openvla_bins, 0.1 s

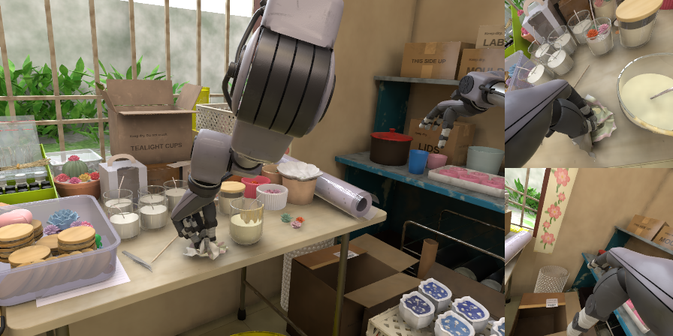R 531 -99 1061, -27 80 53, 1 -55 84, 96, tips 15 -12 123, 26 105 124, 5 106 125, -16 106 122, -40 102 103. L -96 163 773, 24 96 12, 73 -10 -67, 0, tips 14 -39 125, 21 -51 126, 5 -49 125, -12 -43 56, -28 -40 51. Base. Camera 388, 4 -96 -27

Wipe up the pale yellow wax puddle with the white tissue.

128 128 128 128 128 128 255 128 128 128 128 128 128 128 128 128 128 128 128 128 128 128 129 128 128 128 128 128 0 128 128 128 128 128 128 128 128 128 128 128 128 128 128 128 128 128 128
